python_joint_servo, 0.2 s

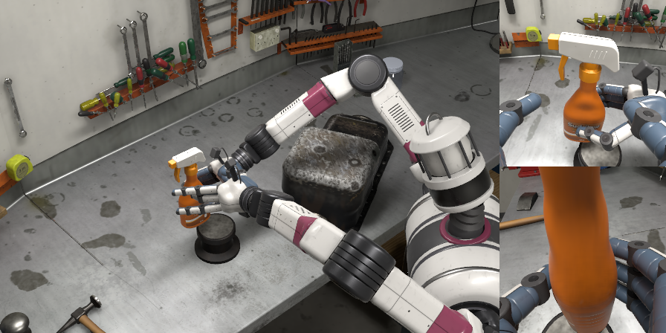R joints 150 39 18 98 64 -19 -35, 720 -229 178, 69 60 -41, 66 -75 0, 44, tips 0 -31 144, 23 29 146, 0 31 147, -23 32 146. L joints 149 5 52 95 26 18 31, 666 -156 314, 70 -66 -28, -69 -72 0, 77, tips 0 48 145, 23 -97 134, 0 -47 146, -23 -102 129. Torso joints 165. Camera 427 1126 1434, 9 -77 -64, -100 -9 -2
right.servo_j([2.612, 0.684, 0.305, 1.705, 1.119, -0.333, -0.606])
right.gripper.move(0.044)
right.move_thumb(0.000, -0.031, 0.144)
right.move_index(0.023, 0.029, 0.146)
right.move_middle(0.000, 0.031, 0.147)
right.move_ring(-0.023, 0.032, 0.146)
left.servo_j([2.593, 0.092, 0.911, 1.657, 0.452, 0.316, 0.545])
left.gripper.move(0.077)
left.move_thumb(0.000, 0.048, 0.145)
left.move_index(0.023, -0.097, 0.134)
left.move_middle(0.000, -0.047, 0.146)
left.move_ring(-0.023, -0.102, 0.129)
torso.move(0.165)

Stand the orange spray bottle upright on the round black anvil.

right.servo_j([2.626, 0.680, 0.259, 1.698, 1.066, -0.413, -0.584])
right.gripper.move(0.029)
right.move_thumb(0.000, 0.000, 0.132)
right.move_index(0.023, 0.012, 0.142)
right.move_middle(0.000, 0.012, 0.142)
right.move_ring(-0.023, 0.013, 0.141)
left.servo_j([2.597, 0.099, 0.912, 1.669, 0.450, 0.320, 0.546])
left.move_index(0.023, -0.103, 0.129)
left.move_ring(-0.023, -0.102, 0.130)
